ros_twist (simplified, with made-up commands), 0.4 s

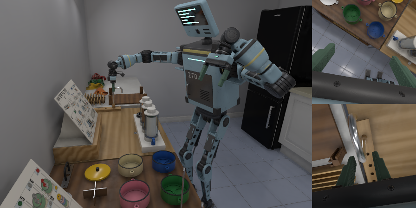R 499 -584 191, 2 -1 -100, 34 94 0, 33. L 396 391 454, 44 -1 -90, 0 -100 1, 110. Base. Camera 1079 1010 654, -51 -79 -33, -85 53 1

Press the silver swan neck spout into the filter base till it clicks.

right_twist: {linear: {x: 0.000, y: -0.001, z: -0.055}, angular: {x: -0.01, y: -0.02, z: 0.00}}
right_gripper: {position: 0.033}
left_twist: {linear: {x: 0.000, y: 0.000, z: 0.000}, angular: {x: 0.00, y: 0.00, z: 0.00}}
left_gripper: {position: 0.110}
cmd_vel: {linear: {x: 0.000, y: 0.000}, angular: {z: 0.000}}
